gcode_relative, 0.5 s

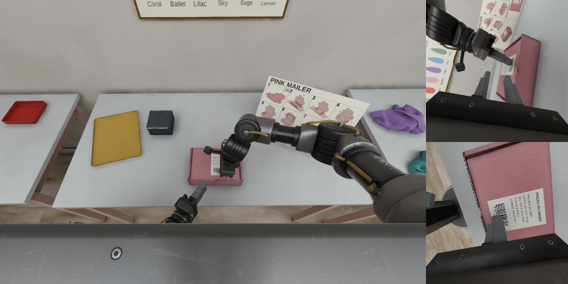R 416 -35 96, 1 20 -98, 100 -2 0, 0. L 329 36 149, 84 -52 -15, -17 0 -99, 30. Base. Head 0 59. Camera 118 0 829, 52 0 -86, 0 -100 0

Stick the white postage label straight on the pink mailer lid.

T1 G91 G1 X-10.1 Y-82.5 Z55.6 A4.6 B0.2 C-0.1 S32.9
